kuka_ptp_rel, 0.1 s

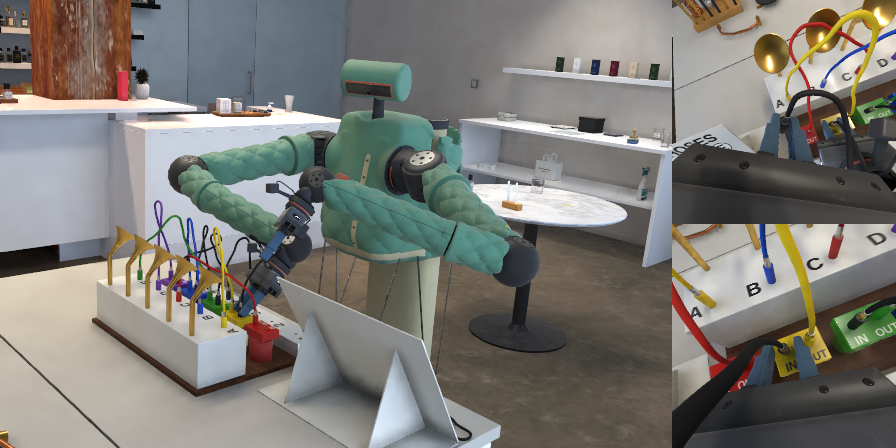R joints 87 2 -101 97 -137 93 -71, 748 250 115, 68 -12 -72, -17 -99 0, 28. L joints 62 66 -51 124 -122 79 -164, 756 349 283, 64 -7 -76, -47 -82 -32, 12. Torso joints 611. Base. Camera 1754 1642 780, -66 -71 -25, -74 67 6

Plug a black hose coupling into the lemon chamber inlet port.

R: PTP_REL {A1 0.19, A2 -0.04, A3 0.16, A4 0.28, A5 0.22, A6 0.30, A7 0.09}
R: GRIP(22.6)
L: GRIP(0.0)
